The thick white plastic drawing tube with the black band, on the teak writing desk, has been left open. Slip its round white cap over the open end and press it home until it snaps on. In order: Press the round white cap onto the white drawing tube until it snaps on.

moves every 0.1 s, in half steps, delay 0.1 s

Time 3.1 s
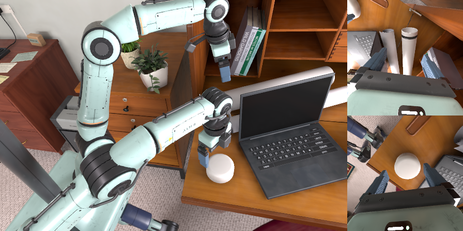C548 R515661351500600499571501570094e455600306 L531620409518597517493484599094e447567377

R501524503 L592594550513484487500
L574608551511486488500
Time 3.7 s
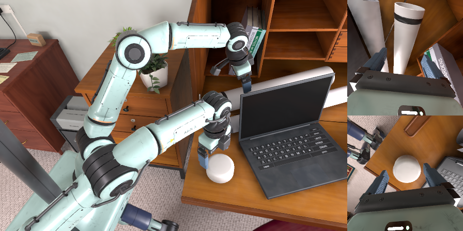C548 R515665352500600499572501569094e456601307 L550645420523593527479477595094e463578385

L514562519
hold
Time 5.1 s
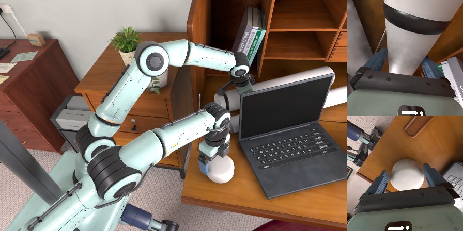C548 R515676352500600499572501570094e457604307 L556672427525593529477477595094e473591392

hold
R500504500
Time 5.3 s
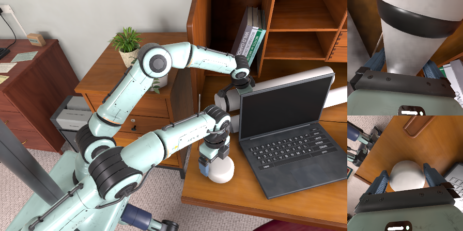C548 R515678352500600499572501570094e457605307 L557675428525593529477477595094e475593393

R500502500501500498460 L500502500500502500460
R500500500501500498460 L500500500500502500460
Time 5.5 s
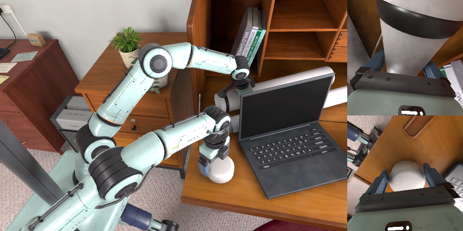C548 R515678352500600499572501570094e457605307 L557675428525593529477477595094e475593393

R500500500500500500460 L500500500500500500490
R500500500500500500490 L500500500500500500490
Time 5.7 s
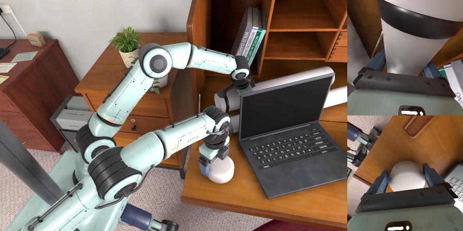C548 R515678352500600500572500569090e457604307 L557675428525593529477477595088e475593393

R500500500500500500490 L500500500500500500490
R500500500500500500490
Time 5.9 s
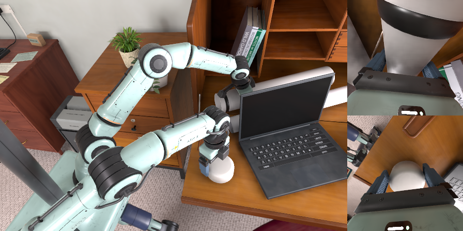C548 R515678352500600500572500570090e457604307 L557675428525592529477477595088e475593393

hold
hold
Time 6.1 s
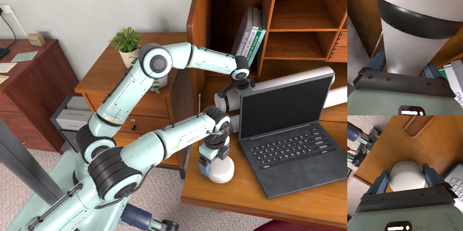C548 R515678352500600500572500569090e457604307 L557675428525592529477477595088e475593393

hold
hold
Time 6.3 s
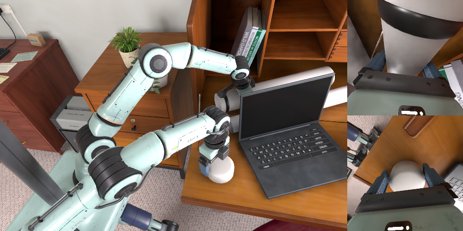C548 R515678352500600500572500570090e457604307 L557675428525592529477477595088e475593393

hold
R499476502503500499500 L500486493499498504500
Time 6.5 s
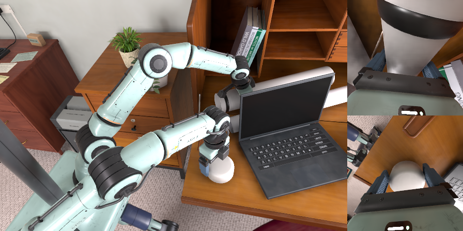C548 R515678352500600500572500570090e457604307 L557675428525592529477477595088e475593393

R499454502507502500500 L499472484499496509500
R499446504518508498500 L495458475497492512500
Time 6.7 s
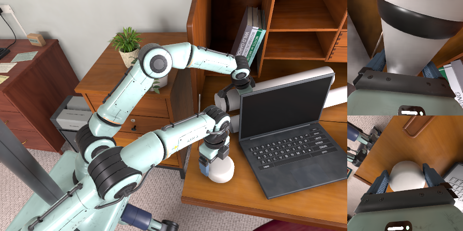C548 R515678352500600500572500569090e457604307 L557675428525593529477477595088e475593393

R499456504531516497500 L493452468497492512500
R499470504539520495500 L492454466497490512500
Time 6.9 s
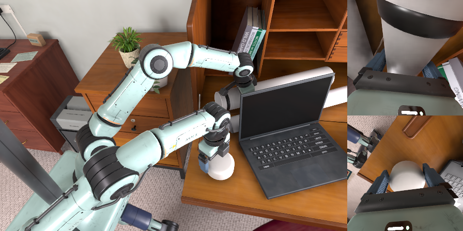C548 R515672353501600505573496568090e456601305 L556671426519594528476477594088e476593392

R499478504543522493500 L491454460498488511500
R498484506545522494500 L491462460496488509500
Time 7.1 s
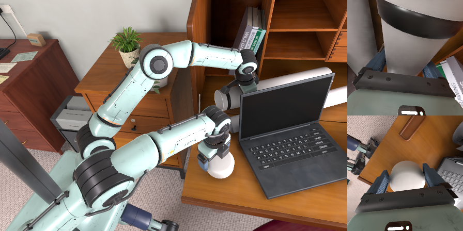C548 R515670353503599517577487562090e456597300 L556667423515595528474477594088e476593391

R498486506545522494500 L492468463497488508500
R498486506545522494500 L493480476
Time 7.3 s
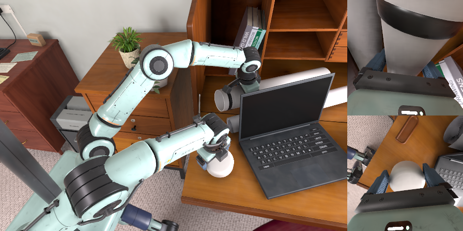C548 R515669354506596529581478555090e455592294 L555664419511596527471477593088e477592389

R501484506545522494500
R501484506545522494500 L498494496
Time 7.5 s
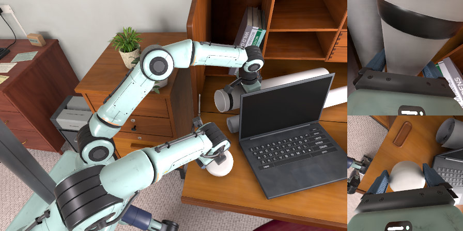C548 R515668354510591540583470547090e454589288 L554662417509596527470477592088e477592388

R502484504545522494500
R501484503545522494500 L501498498
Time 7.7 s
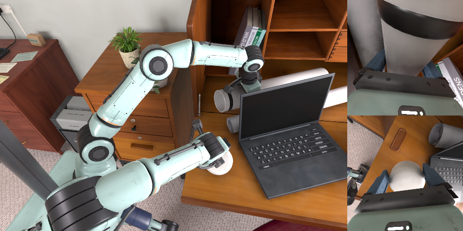C548 R515666355514585551586464537090e454587282 L554662417509596527469477592088e477591388

R501484503545522494500
R501482503545522494500 L501498498501500498500
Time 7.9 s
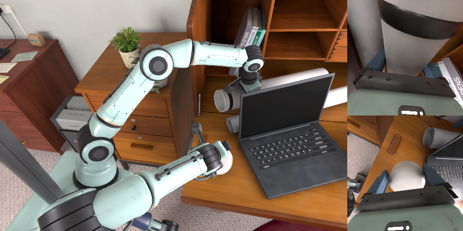C548 R515665355519577560587458527090e454587276 L554662417509596527469477592088e477591388

R502482504542522495500 L500498500
R503482507542524495500 L500498500
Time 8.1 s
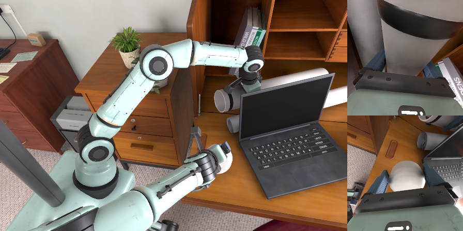C548 R515664356524569568588454516090e455588269 L554662417509596527469477592088e477591388

R500482510542526495500
R499482516541528497500
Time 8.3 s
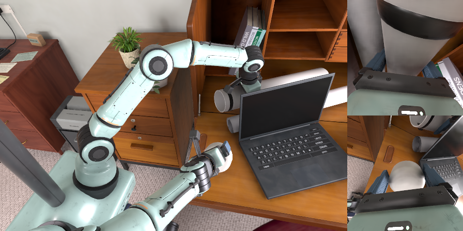C548 R515663356530560574588452504090e456591263 L554662417509596527469477592088e477591387

R498482521541530497500
R498482528540530498500
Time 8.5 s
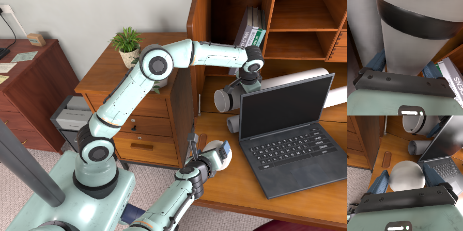C548 R515661358536551578587451491090e458596256 L554662417509596527469477592088e477591388

R496484534539532500500e536588469
R496482541538534502500
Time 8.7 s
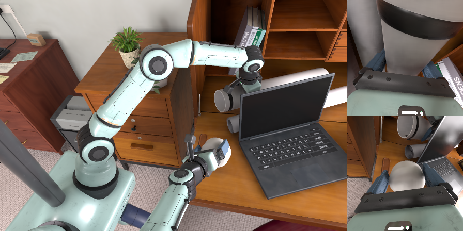C548 R515660360544542580585452478090e461603251 L554662417509596527469477592088e477591388

R494484547535536502500
R494488552534538504500
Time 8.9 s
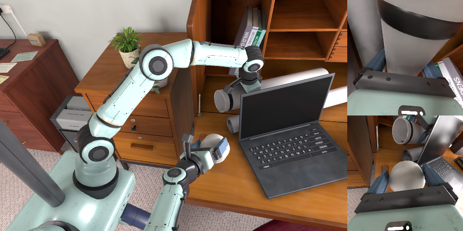C548 R514659363551534579583456465090e464609250 L554662417509596527469477592088e477591388

R490490556533540505500
R489492563530540506500
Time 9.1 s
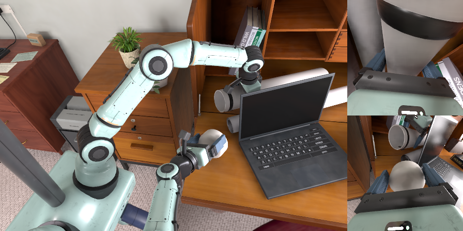C548 R514658366557529577580459456090e467615252 L554662417509596527469477592088e477591387

R487492569529540508500
R489494570528542509500
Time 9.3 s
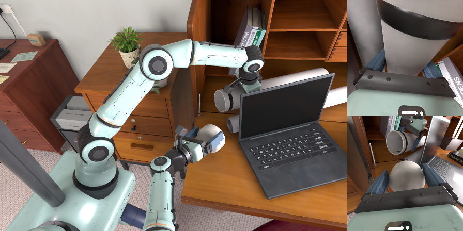C548 R513657373567522571574467441090e470621258 L554662417509596527469477592088e477591387

R488494571528542509500
R486496570528542509500
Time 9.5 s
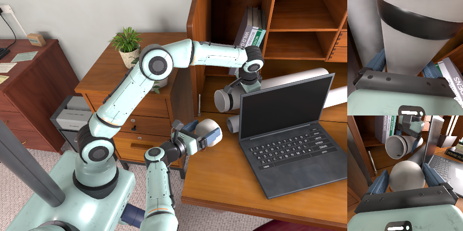C548 R512656379574519564567474430090e472626266 L554662417509596527469477592088e477591387

R486496570526542508500
R484496569525540510500
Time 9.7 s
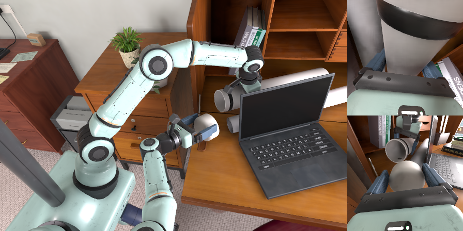C548 R511656385581516557559481421090e473630276 L554662417509596527469477592088e477591387

R485498568525540510500
R487500559523534509500
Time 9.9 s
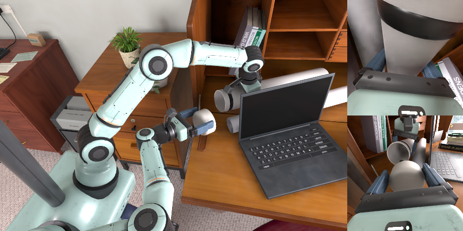C548 R510656390587515548550489414090e472634287 L554662417509596527469477592088e477591387

R491500549520528506500
R501500534512520503500
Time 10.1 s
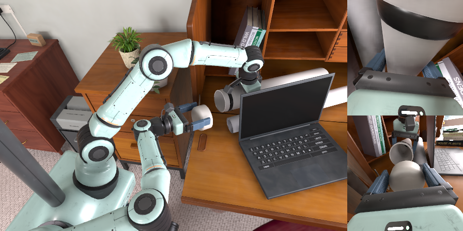C548 R509656396591514540541496409090e470637297 L554662417509596527469477592088e477591387

R510500524
R519502515
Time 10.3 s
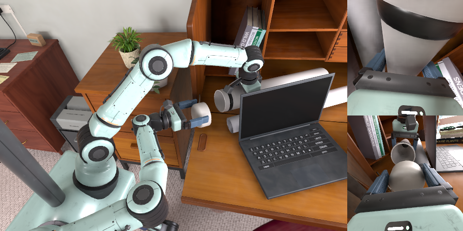C548 R509656398593514535536499407090e468638303 L554662417509596527469477592088e477591387

R520504509502500501500
R515502506
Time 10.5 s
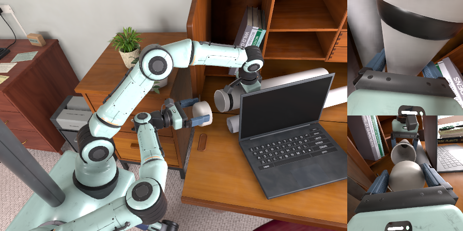C548 R510656399593514534535500406090e467639306 L554662417509596527469477592088e477591387

hold
hold
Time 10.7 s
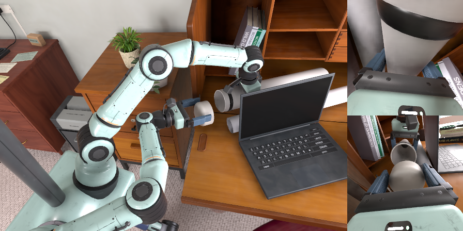C548 R512656400593514535535500406090e467639306 L554662417509596527469477592088e477591387

hold
R511480505
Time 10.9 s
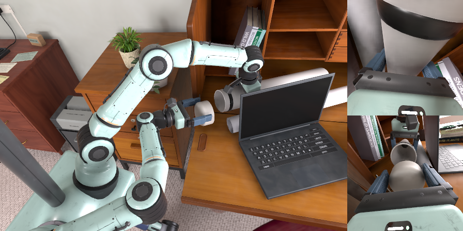C548 R512656400593514535535501406090e467639306 L554662417509596527469477592088e477591388

R522462510
R536448515
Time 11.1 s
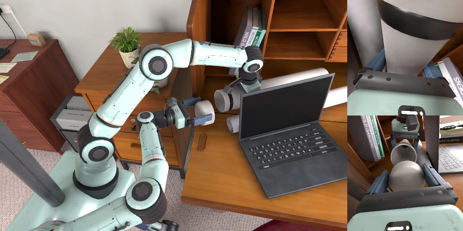C548 R513655400593514535535501406090e467639306 L554662417509596527469477592088e477591387

R540450515
R542464517
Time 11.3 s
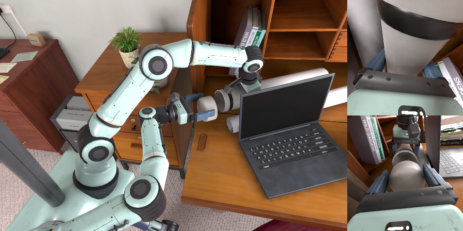C548 R516650402593514535535501406090e467637307 L554662417509596527469477592088e477591387

R538478516500500500500
R527492511
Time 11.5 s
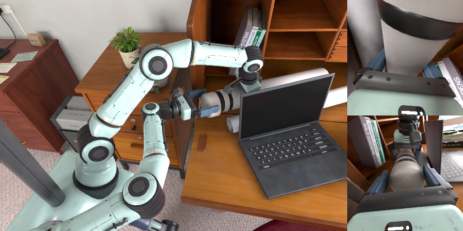C548 R519648403593514535535501406090e466635308 L554662417509596527469477592088e477591387

R514498505
hold
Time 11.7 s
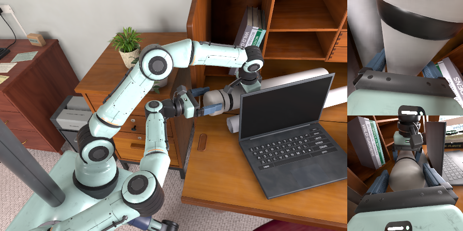C548 R522647404593514534535501406090e465635309 L554662417509596527469477592088e477591387

hold
R508500503
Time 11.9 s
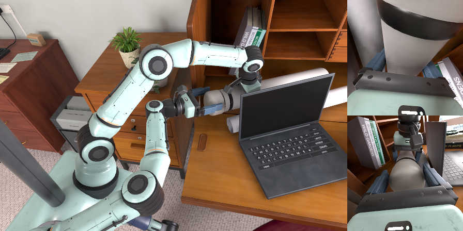C548 R522647404593514534535501406090e465635309 L554662417509596527469477592088e477591387

R514502505
R521502505
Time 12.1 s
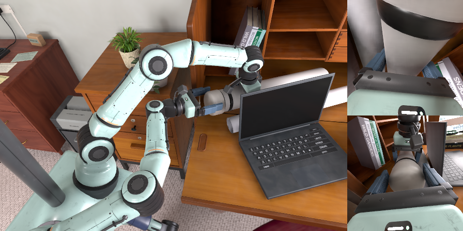C548 R522647404593514535535501406090e465635309 L554662417509596527469477592088e477591387

R525504503
R530504501
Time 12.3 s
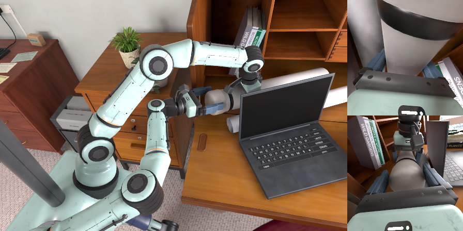C548 R523647405593515535535500406090e465635310 L555662417510596527469477592088e477591388

R536504500
R542506499
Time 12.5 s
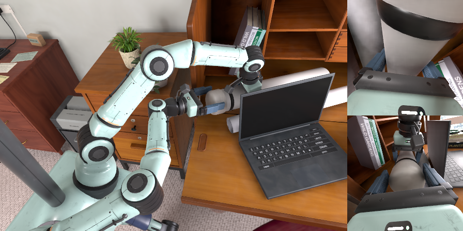C548 R524647405593515535535500406090e465635310 L555662417510596527469477592088e477592388

R544506499
R543506498
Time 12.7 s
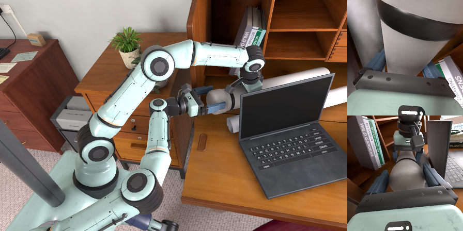C548 R525647406592515535535500406090e465635310 L556662418511595528469477592088e477592388

hold
hold
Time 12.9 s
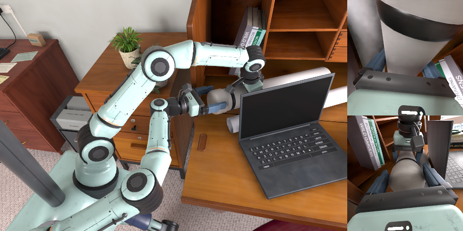C548 R526647406592515535535500406090e465635311 L557662418511595528469477592088e478593388

hold
R522504493
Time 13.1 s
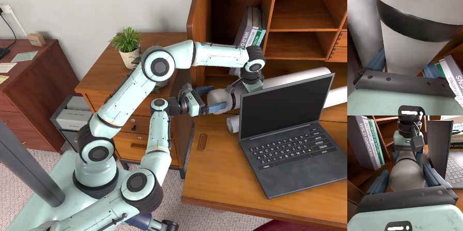C548 R526647406592515535535500406090e465635311 L557662418511595528469477592088e478593388

R507502493
R493500493
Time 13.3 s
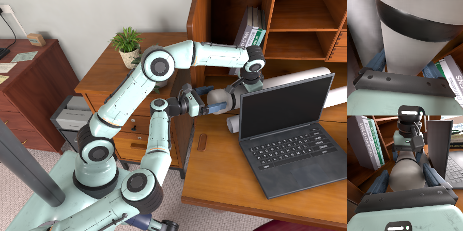C548 R525647405592515535535500406090e465635310 L557662418511595528469477592088e478593388

R483498493
R486498495
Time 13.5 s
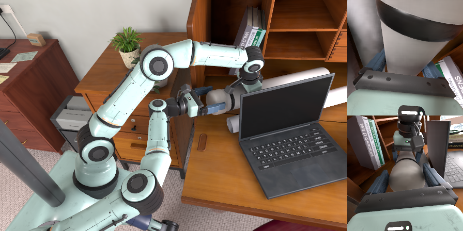C548 R524647405593515535535500406090e465635310 L555662417511595528469477592088e477592387

hold
hold
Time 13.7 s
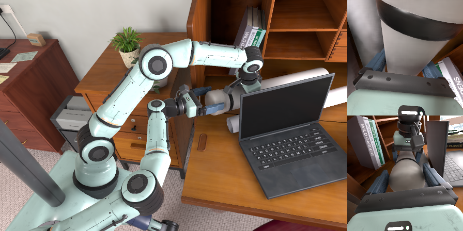C548 R523647405593515535535500406090e465635309 L554662417510596528469477592088e476591387

hold
R497500498501502498510
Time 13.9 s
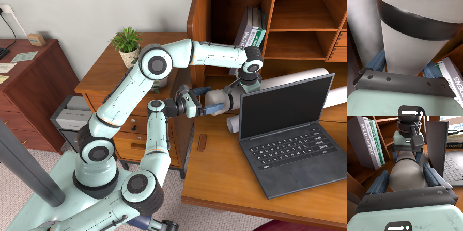C548 R523647405593515535535501406090e465635309 L554662417510596528469477592088e476591387

hold
hold
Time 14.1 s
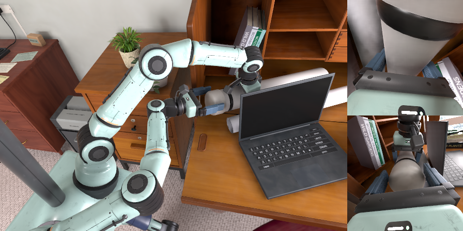C548 R523647404593514534535501406094e465635309 L554662417510596528469477592088e476591387

hold
hold
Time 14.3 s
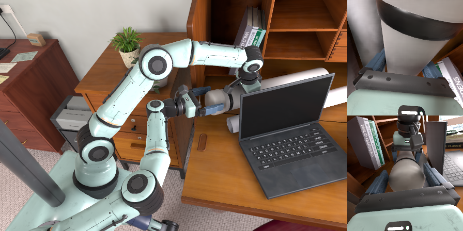C548 R523647404593514534534501406094e465635309 L554662417510596527469477592088e476591387

hold
R485496494502500494500
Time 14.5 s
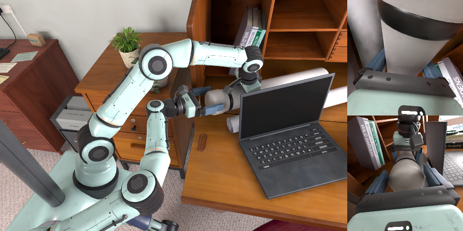C548 R523647404593514534534501406094e465635310 L554662417510596528469477592088e476591387

R469492489503500488500 L500500500499500502500
R454490483505500482500
